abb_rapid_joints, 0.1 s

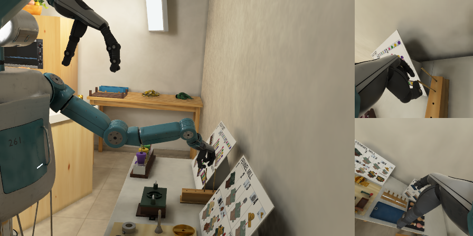R joints 121 32 -60 90 82 -115 54, 438 -177 611, 0 0 -100, 100 0 0, 96, tips 15 -12 123, 21 106 124, 4 106 125. L joints 52 18 6 52 -22 -72 45, 614 512 155, 6 7 -100, -50 -86 -9, 7, tips 18 -31 106, 18 -62 108, 6 -44 74. Torso joints 429. Base. Camera 804 -838 662, -23 95 -21, 96 25 7
T_ROB_R: MoveAbsJ [121.5,32.4,-60.1,90.1,82.4,-115.3,54.1], vmax, fine, tool0;
T_ROB_R: g_MoveTo 96.0;
T_ROB_R: Set_thumb [15.0,-12.0,123.1];
T_ROB_R: Set_index [21.2,105.6,124.3];
T_ROB_R: Set_middle [4.0,106.3,125.3];
T_ROB_L: MoveAbsJ [51.9,17.9,6.0,52.2,-21.7,-72.0,45.5], vmax, fine, tool0;
T_ROB_L: g_MoveTo 7.1;
T_ROB_L: Set_thumb [17.7,-30.9,106.5];
T_ROB_L: Set_index [18.0,-62.4,108.1];
T_ROB_L: Set_middle [6.4,-43.6,74.0];
Set_torso [429.5];
Set_base [0.0,0.0,0.0];

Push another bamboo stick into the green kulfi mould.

T_ROB_L: MoveAbsJ [51.4,17.8,6.0,50.3,-22.0,-69.8,46.6], vmax, fine, tool0;
T_ROB_L: Set_thumb [17.8,-30.8,106.5];
T_ROB_L: Set_index [18.0,-62.3,108.0];
T_ROB_L: Set_middle [6.4,-43.7,74.0];
Set_base [0.0,0.2,0.0];
